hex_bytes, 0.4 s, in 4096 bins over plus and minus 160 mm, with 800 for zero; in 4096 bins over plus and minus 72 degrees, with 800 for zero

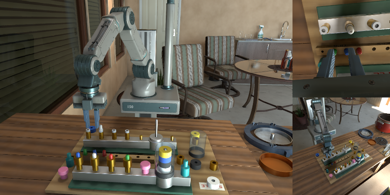R -199 374 724, 0 100 0, 100 0 -4, 24. Base. Camera 1308, 0 34 94, 100 0 0

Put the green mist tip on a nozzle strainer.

657704A4B800800800C83800800800
